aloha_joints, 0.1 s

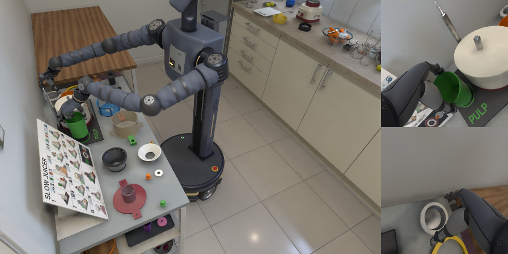R joints 55 49 -51 51 33 -65 62, 640 -585 808, 0 0 -100, 54 -84 0, 96, tips 15 -12 123, 24 105 124, 6 106 125, -10 41 66, -22 39 59. L joints 72 -5 -75 59 44 -64 39, 634 -150 887, 1 0 -100, -89 45 -1, 80, tips 15 1 125, 24 -94 126, 6 -93 125, -10 -42 56, -22 -42 51. Torso joints 659. Base. Camera 775 887 1718, -47 -54 -69, -78 63 4
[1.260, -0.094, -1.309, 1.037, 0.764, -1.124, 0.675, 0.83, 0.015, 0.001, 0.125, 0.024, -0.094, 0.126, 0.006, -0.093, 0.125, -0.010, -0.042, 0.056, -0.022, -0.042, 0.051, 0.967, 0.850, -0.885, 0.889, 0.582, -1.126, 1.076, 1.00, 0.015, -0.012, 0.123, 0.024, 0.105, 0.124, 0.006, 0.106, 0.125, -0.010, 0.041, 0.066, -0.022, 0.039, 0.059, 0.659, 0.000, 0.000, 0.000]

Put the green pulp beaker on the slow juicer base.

[1.269, -0.082, -1.373, 1.017, 0.802, -1.058, 0.689, 0.68, 0.015, -0.020, 0.126, 0.023, -0.082, 0.126, 0.006, -0.081, 0.124, -0.011, -0.043, 0.056, -0.022, -0.042, 0.051, 0.967, 0.852, -0.884, 0.893, 0.582, -1.128, 1.076, 1.00, 0.015, -0.012, 0.123, 0.024, 0.105, 0.124, 0.006, 0.106, 0.125, -0.010, 0.041, 0.065, -0.021, 0.039, 0.059, 0.658, 0.000, 0.000, 0.000]
